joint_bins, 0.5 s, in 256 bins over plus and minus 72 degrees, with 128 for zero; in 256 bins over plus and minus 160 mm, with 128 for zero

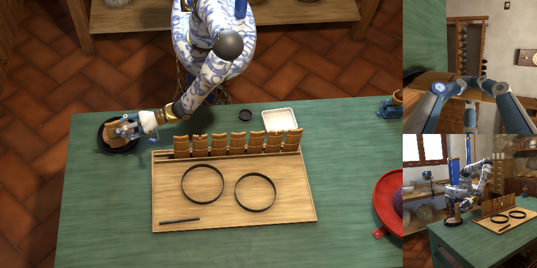R joints -10 66 -30 118 72 -53 39, 446 -352 150, 18 -96 -20, -46 -26 85, 4, tips 0 -5 146, 6 4 146, -16 10 146. Torso joints 582. Base. Camera 1311 -118 1442, -54 4 -84, 8 100 0

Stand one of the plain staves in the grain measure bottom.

128 131 126 152 81 105 167 19 128 128 128 128 128 128 128 128 128 128 128 128 128
